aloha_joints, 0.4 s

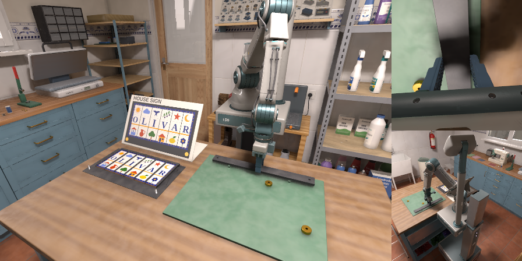R joints -33 38 -11 125 21 18 96, 430 162 34, 0 0 -100, -100 2 0, 40. Torso joints 603. Base. Camera 1161 257 531, -80 -41 -43, -44 90 -3
[-0.571, 0.669, -0.183, 2.178, 0.360, 0.322, 1.669, 0.36, 0.603, 0.000, 0.000, 0.000]

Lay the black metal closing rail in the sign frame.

[-0.588, 0.610, -0.218, 2.185, 0.341, 0.376, 1.676, 0.27, 0.603, 0.000, 0.000, 0.000]
